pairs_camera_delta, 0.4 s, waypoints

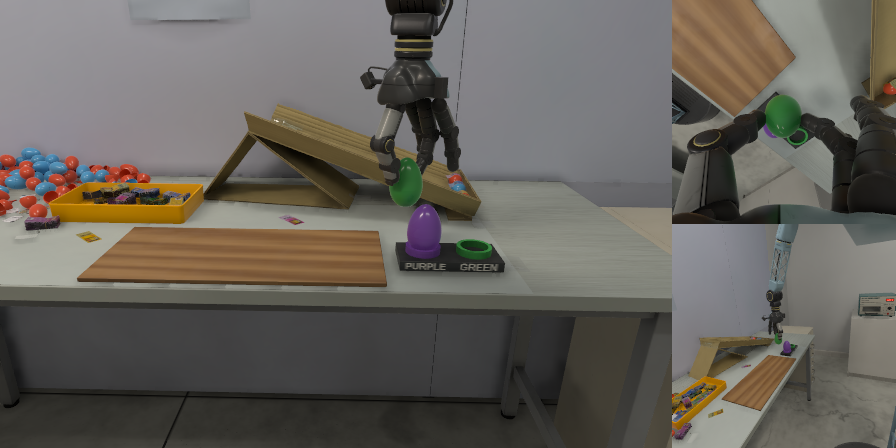R 120 -97 830, 0 93 37, 73 -25 64, 45, tips 0 -36 176, 30 95 176, 0 32 178, -30 94 176. Camera 355, 1 -94 -35

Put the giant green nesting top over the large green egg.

position x=+82 y=+7 z=-41 rotation rx=-0.4 ry=+0.0 rz=+0.1 grip=-15 thumb thumb_x=+0 thumb_y=+9 thumb_z=-2 index index_x=+0 index_y=+0 index_z=+0 middle middle_x=+0 middle_y=-12 middle_z=-3 ring ring_x=+0 ring_y=+0 ring_z=+0
